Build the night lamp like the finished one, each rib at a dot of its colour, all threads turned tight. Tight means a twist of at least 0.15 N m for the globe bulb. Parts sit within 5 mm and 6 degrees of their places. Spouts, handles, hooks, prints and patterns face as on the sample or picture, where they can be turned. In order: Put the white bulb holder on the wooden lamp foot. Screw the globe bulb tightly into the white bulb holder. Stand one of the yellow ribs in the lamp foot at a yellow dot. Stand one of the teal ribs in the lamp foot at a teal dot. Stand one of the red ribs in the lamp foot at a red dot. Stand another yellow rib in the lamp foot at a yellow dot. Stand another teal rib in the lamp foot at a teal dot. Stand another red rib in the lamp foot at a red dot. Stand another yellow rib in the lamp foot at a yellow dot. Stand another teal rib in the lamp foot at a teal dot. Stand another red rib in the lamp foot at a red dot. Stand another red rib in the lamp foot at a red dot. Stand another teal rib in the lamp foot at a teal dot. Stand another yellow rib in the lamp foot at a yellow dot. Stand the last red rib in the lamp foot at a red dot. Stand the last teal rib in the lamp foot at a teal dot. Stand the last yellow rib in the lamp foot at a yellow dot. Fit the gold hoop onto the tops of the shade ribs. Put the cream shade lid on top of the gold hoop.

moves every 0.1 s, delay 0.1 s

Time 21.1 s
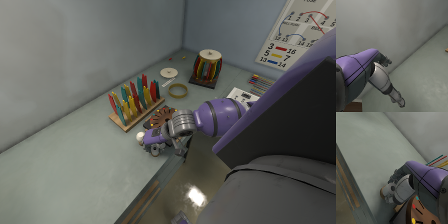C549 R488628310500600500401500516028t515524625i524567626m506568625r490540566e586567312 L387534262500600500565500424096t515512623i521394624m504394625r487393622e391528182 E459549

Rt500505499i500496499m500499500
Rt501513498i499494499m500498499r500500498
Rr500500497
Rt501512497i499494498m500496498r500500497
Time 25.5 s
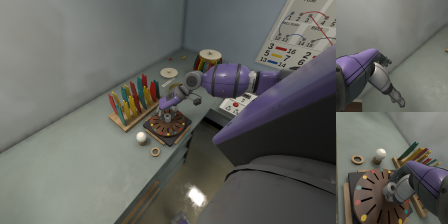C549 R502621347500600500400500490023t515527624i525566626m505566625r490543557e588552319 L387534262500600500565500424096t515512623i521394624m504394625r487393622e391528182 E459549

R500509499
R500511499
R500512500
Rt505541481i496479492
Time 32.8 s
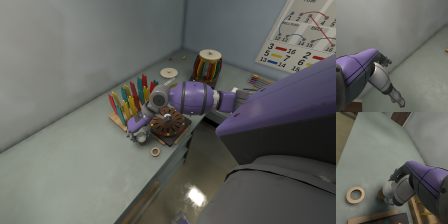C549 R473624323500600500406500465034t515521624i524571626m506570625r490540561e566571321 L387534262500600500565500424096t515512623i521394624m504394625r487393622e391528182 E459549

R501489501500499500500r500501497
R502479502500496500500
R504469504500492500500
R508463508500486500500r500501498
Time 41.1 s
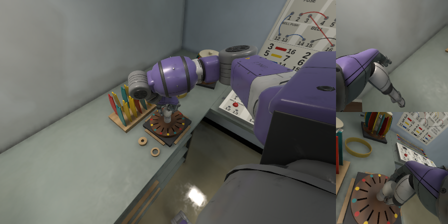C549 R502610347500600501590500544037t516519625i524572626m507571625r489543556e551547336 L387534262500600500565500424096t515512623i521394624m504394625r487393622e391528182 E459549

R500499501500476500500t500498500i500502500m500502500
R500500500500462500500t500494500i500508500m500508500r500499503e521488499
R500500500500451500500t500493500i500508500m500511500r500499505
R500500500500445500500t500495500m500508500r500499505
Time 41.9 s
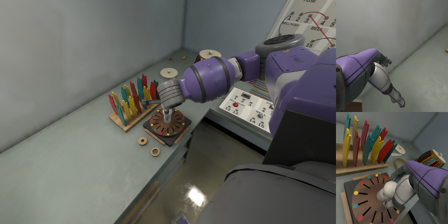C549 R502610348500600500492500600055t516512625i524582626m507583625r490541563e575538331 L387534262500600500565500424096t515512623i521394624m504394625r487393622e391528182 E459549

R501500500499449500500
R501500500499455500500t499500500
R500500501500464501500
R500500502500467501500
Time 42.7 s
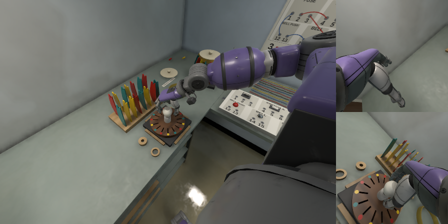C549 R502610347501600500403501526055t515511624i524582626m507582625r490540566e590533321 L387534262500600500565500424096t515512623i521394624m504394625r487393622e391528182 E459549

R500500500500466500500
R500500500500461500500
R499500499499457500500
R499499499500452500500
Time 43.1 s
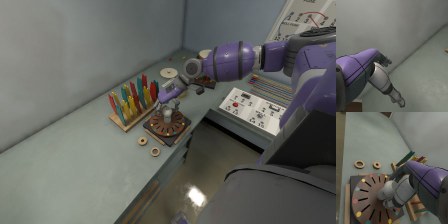C549 R502610348501600501404501474055t515511624i524582626m507582625r490540566e584533326 L387535262500600500565500424096t515512623i521394624m504394625r487393622e391528182 E459549

R499500499500446500500e459504521
R499501500500445500500
R499500501500444499500
R500500500500443499500e452503514
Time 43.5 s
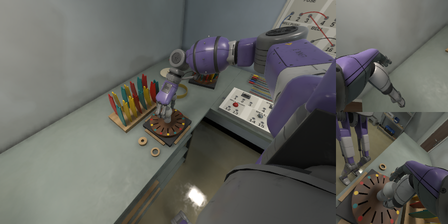C549 R502610347499600500448500415055t515511624i524582626m507582625r490540566e569536334 L387534262500600500565500424096t515512623i521394624m504394625r487393622e391528182 E459549

R501500499500444499500
R501500500501445499500
R500501500501444499500e466497504
R500501501501445499500
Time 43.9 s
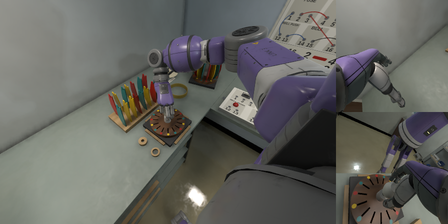C549 R502609347499600499530500405055t515511624i524582626m507582625r490540566e551537338 L387534262500600500565500424096t515512623i521394624m504394625r487393622e391528182 E459549

R500500501501446499500t500503500i500497500m500497500
R500500500501456499500t500505500i500496500m500495500e488494501
R500500500501469499500i500495500m500495500
R500500500501484500500t500504500i500494500m500495500
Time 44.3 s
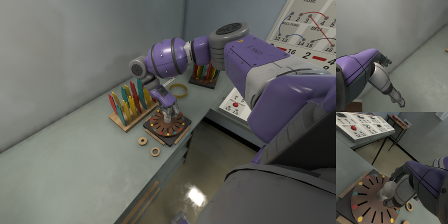C549 R502610347500600500587500451051t515514625i524580626m507579625r490540566e542535339 L387534262500600500565500424096t515512623i521394624m504394625r487393622e391528182 E459549

Rt500504500i500494500m500495500
R500500500500500500500t500504500i500493500m500495500
R500500500500503500500t500504500i500493500m500495500
R500500500500513500500t500501500i500498500m500495500
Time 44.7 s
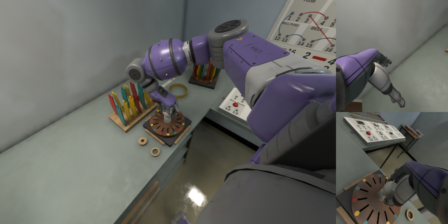C549 R502610347500600500593500464039t515518625i524573626m506573625r490540566e542534339 L387534262500600500565500424096t515512623i521394624m504394625r487393622e391528182 E459549

R500500500500526500500t501504499i499496499m500498499
R500501500500540500500t502513498i499492498m500495498r500500498e508504500
R500501500500551500500t502520496i498489497m499492497r500500497
R500500501500556501500t502516497i499491498m499494498
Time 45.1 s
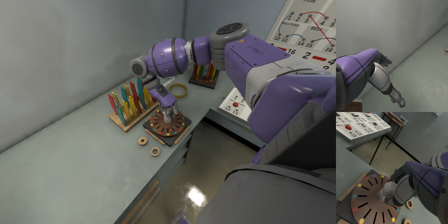C549 R502610347500600500574500433036t514519624i524571626m507571625r490540566e543535339 L387534262500600500565500424096t515512623i521394624m504394625r487393622e391528182 E459549

R500500501500555501500t502517497i498490498m500493498r500500497e530501496
R500500500500555501500t503519496i498489498m500492498r500500497
R501500500500554500500t503521495i498488497m500491497
R501500500500556500500r500500497e546497488
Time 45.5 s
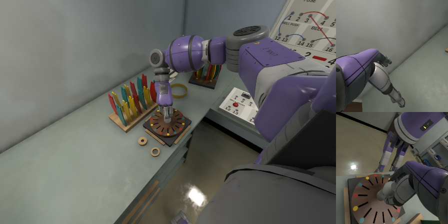C549 R502610347500600501501501400035t514520624i524571626m506570625r490540562e555537337 L387534262500600500565500424096t515512623i521394624m504394625r487393622e391528182 E459549

R501500500500556501500
R501500500500555501500r500501497
R501500500500554501500
R501500500501549500500
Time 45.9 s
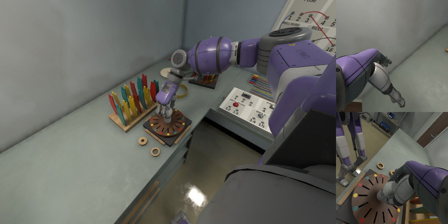C549 R502610347501600500426501433034t514521624i524571626m506570625r490540559e575535331 L387534262500600500565500424096t515512623i521394624m504394625r487393622e391528182 E459549

R502500500501544500500t504520495i498487497r500501499
R502500500501539501500
R501500499501534501500
R501500499501531500500r500501499
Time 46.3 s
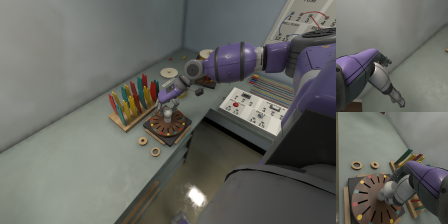C549 R502610348501600500400501496034t515521624i524571626m506571625r490542557e588533324 L387534262500600500565500424096t515512623i521394624m504394625r487393622e391528182 E459549

R501500498500530500500
R501500498500531500500
R501500498501531499500
R501500498501533499500
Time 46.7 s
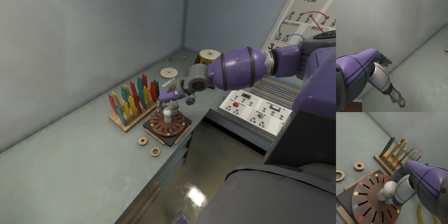C549 R502610347500600499409500541034t515521624i524571626m506571625r490543556e591533321 L387534262500600500565500424096t515512623i521394624m504394625r487393622e391528182 E459549

R500500498501537500500
R500500499501545500500
R500500499501552500500e467510521
R499500499501555499500
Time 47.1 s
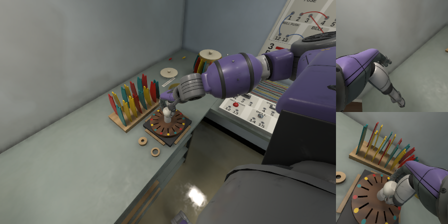C549 R502610348500600499447500585034t515521624i524571626m506571625r490543556e587535324 L387534262500600500565500424096t515512623i521394624m504394625r487393622e391528182 E459549

R499500499501556499500
R499500499500556499500t501520495e449513520
R499500499500555499500
R499500499501554499500e455512510
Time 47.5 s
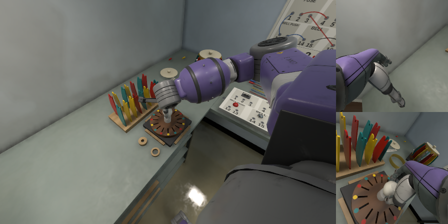C549 R502610348499600499528501596034t515521624i524571626m506570625r490543556e567541334 L387534262500600500565500424096t515512623i521394624m504394625r487393622e391528182 E459549

R499500499501550499500
R499499499500540499500
R500499499499525499500
R500500499500512499500
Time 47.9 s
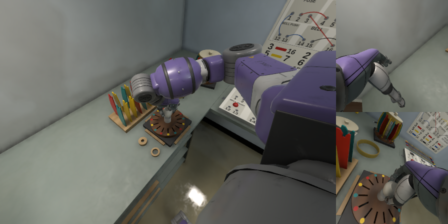C549 R502611348499600501584500554034t514521624i524571626m506571625r490543556e553546336 L387534262500600500565500424096t515512623i521394624m504394625r487393622e391528182 E459549

Rt503517496i499488497m500492498
Rt502513498i499490498m500494499
Rt502514497m500494498
Rt501508499i499494499m500496499
R499500500500501500500t500501500i500499500m500499500
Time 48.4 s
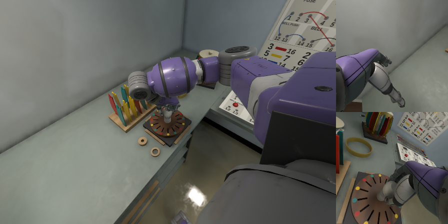C549 R502611347500600501589499545035t515521624i524571626m506571625r490543556e551547336 L387534262500600500565500424096t515512623i521394624m504394625r487393622e391528182 E459549

Rt500499500i500501500m500501500
R500500500500499500500t500499500i500502500m500502500
R500500500500493500500t500498500i499502500
R500500500500483500500t500498500i499502500m500502500
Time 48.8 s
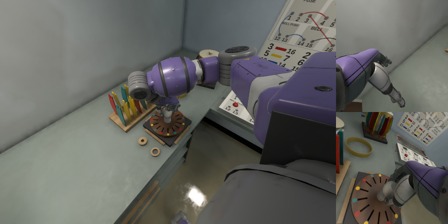C549 R502611348500600501589499546039t514519624i525573626m506573625r490543556e551547336 L387534262500600500565500424096t515512623i521394624m504394625r487393622e391528182 E459549

R500500500500470500500t500493500i499508500m500508500r500499503e515490500
R500499500500457500500i500508499m500510499r500499505
R500500500500448500500t501495500m500507500r500499505
R501500500499444500500m500502500r500499506
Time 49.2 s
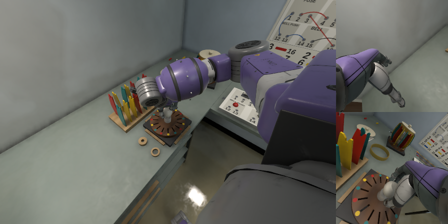C549 R502610348500600500555499584053t514513624i524581626m506581625r490542560e557544336 L387534262500600500565500424096t515512623i521394624m504394625r487393622e391528182 E459549

R501500500499444500500r500499505e548483485
R500500500500445500500r500499504
R500500500500445501500
R501500500500446501500
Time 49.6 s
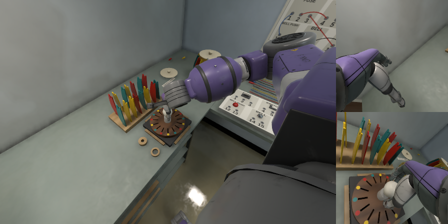C549 R502611347501600500474500597055t515512624i524582625m506582625r490540565e576538330 L387534262500600500565500424096t515512623i521394624m504394625r487393622e391528182 E459549

R501500500499450501500
R500499501499458501500
R500499502500465501500
R501500502500468500500
